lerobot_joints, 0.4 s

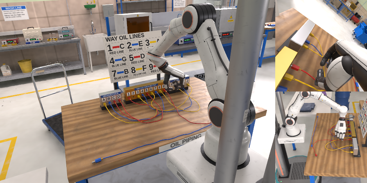R joints 5 27 98 -62 80 95, 600 -180 74, -1 1 -100, -23 -97 0, 2, tips 24 49 154, 25 84 157, 9 62 105, -14 57 93, -30 56 84. Torso joints 530. Base. Camera -306 532 590, 82 -41 -41, -47 -88 -6
{"j1.pos": 5.0, "j2.pos": 26.8, "j3.pos": 97.9, "j4.pos": -62.4, "j5.pos": 80.4, "j6.pos": 94.6, "grip.pos": 2, "thumb_x.pos": 24.5, "thumb_y.pos": 49.2, "thumb_z.pos": 154.3, "index_x.pos": 25.5, "index_y.pos": 84.1, "index_z.pos": 156.6, "middle_x.pos": 9.2, "middle_y.pos": 61.7, "middle_z.pos": 105.2, "ring_x.pos": -14.2, "ring_y.pos": 57.2, "ring_z.pos": 93.4, "little_x.pos": -30.4, "little_y.pos": 55.8, "little_z.pos": 84.0, "t1.pos": 530.0, "forward.pos": 0.0, "left.pos": 0.0, "turn_left.pos": 0.0}

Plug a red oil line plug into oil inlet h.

{"j1.pos": 7.3, "j2.pos": 20.0, "j3.pos": 108.4, "j4.pos": -60.0, "j5.pos": 86.1, "j6.pos": 105.6, "grip.pos": 2, "thumb_x.pos": 24.2, "thumb_y.pos": 49.5, "thumb_z.pos": 154.4, "index_x.pos": 25.4, "index_y.pos": 83.7, "index_z.pos": 156.5, "middle_x.pos": 9.1, "middle_y.pos": 61.9, "middle_z.pos": 105.5, "ring_x.pos": -14.2, "ring_y.pos": 57.2, "ring_z.pos": 93.4, "little_x.pos": -29.9, "little_y.pos": 56.0, "little_z.pos": 83.9, "t1.pos": 530.0, "forward.pos": 0.0, "left.pos": 0.0, "turn_left.pos": 0.0}
